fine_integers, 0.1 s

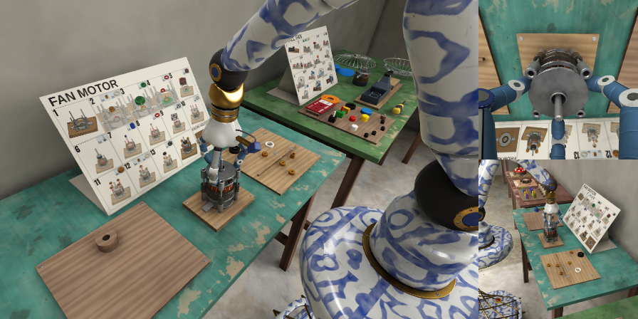R 467 139 114, 5 2 -100, 33 94 3, 66, tips 0 -45 146, 39 23 147, -29 16 137. Base. Camera 65 449 542, 58 -54 -62, -63 -77 8
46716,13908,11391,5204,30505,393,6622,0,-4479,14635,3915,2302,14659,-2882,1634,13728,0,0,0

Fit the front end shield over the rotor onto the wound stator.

46714,13921,10027,5189,30512,394,5133,0,-3841,14539,3075,1770,14537,-2269,1317,13491,-11,1,1
